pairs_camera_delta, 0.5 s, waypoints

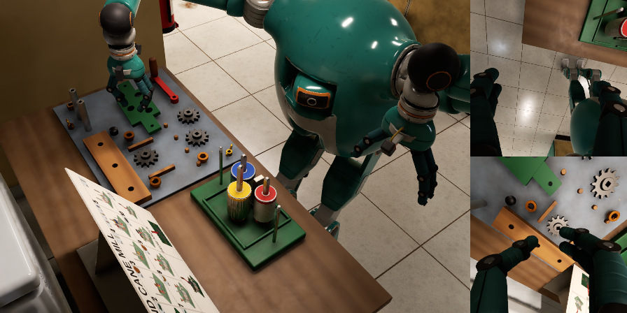R -263 -138 1159, -1 69 72, 98 14 -12, 28, tips 0 -23 145, 12 22 146, -12 22 147. L 289 29 838, -2 69 73, -70 -53 48, 126, tips 0 75 145, 12 -74 147, -12 -74 147. Base. Camera 928, 2 -69 -73

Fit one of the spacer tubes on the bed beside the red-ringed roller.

R: position x=-168 y=-32 z=+73 rotation rx=-0.1 ry=+9.9 rz=+11.1 grip=+1 thumb thumb_x=+0 thumb_y=+0 thumb_z=+0 index index_x=+0 index_y=+0 index_z=+0 middle middle_x=+0 middle_y=+0 middle_z=+0 | L: position x=+0 y=+0 z=+0
